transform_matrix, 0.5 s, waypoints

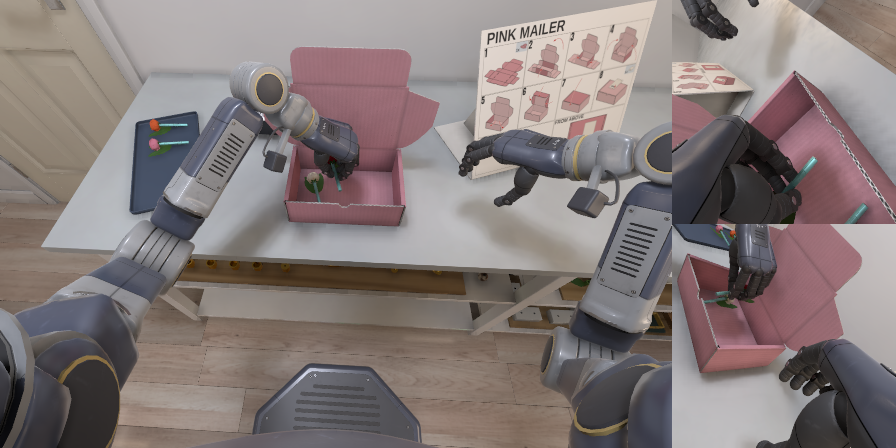R 458 -234 148, 15 14 -98, 69 70 21, 62, tips 15 9 124, 21 86 125, 4 85 125, -13 86 122, -27 88 109. L 525 23 85, 19 0 -98, -1 100 0, 3, tips 15 -34 124, 21 -54 126, 4 -51 124, -13 -51 121, -27 -50 109. Base. Camera 103 2 564, 53 3 -85, 5 -100 0
right matrix: -0.710 0.688 0.152 0.458 0.704 0.695 0.143 -0.234 -0.007 0.208 -0.978 0.148; gripper: 0.062; thumb: 0.015 0.009 0.124; index: 0.021 0.086 0.125; middle: 0.004 0.085 0.125; ring: -0.013 0.086 0.122; little: -0.027 0.088 0.109
left matrix: -0.983 -0.006 0.185 0.525 -0.005 1.000 0.004 0.023 -0.185 0.002 -0.983 0.085; gripper: 0.003; thumb: 0.015 -0.034 0.124; index: 0.021 -0.054 0.126; middle: 0.004 -0.051 0.124; ring: -0.013 -0.051 0.121; little: -0.027 -0.050 0.109
base: 0.000 0.000 0.000

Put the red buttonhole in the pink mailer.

right matrix: -0.710 0.688 0.151 0.458 0.704 0.695 0.142 -0.234 -0.007 0.208 -0.978 0.148; thumb: 0.015 0.008 0.124; index: 0.021 0.085 0.125; little: -0.027 0.087 0.109
left matrix: -0.982 0.001 0.190 0.532 0.001 1.000 0.003 0.024 -0.190 0.003 -0.982 0.023; gripper: 0.000; thumb: 0.015 -0.041 0.122; index: 0.021 -0.049 0.124; middle: 0.005 -0.051 0.124; ring: -0.013 -0.050 0.121
